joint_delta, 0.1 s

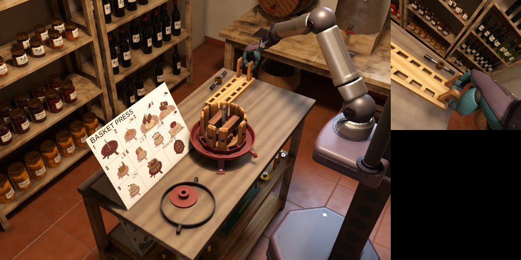R joints 15 43 -18 80 54 35 -67, 645 -224 117, 0 -1 -100, 100 3 0, 21, tips 15 29 124, 24 65 125, 7 65 125, -10 40 66, -21 39 60. Torso joints 695. Base. Camera -141 1279 1119, 46 -61 -65, -80 -60 0

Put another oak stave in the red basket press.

R500500500500500500500492t500504500i500496500m500496500r500500500l500500500 B500500500
